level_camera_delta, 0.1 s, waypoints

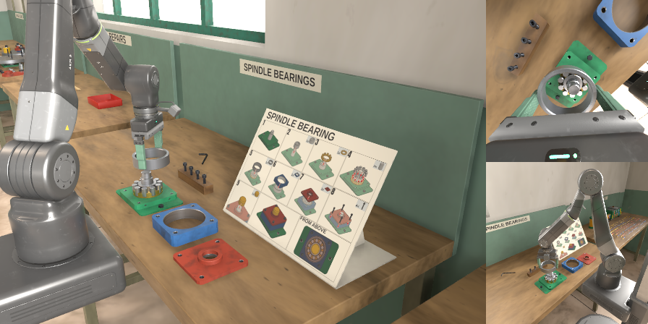R -269 455 1203, 0 100 1, -23 1 -97, 103. Base. Camera 576, -1 37 93, 100 2 0

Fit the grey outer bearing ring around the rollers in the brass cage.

R483502489500500500490 B500500500
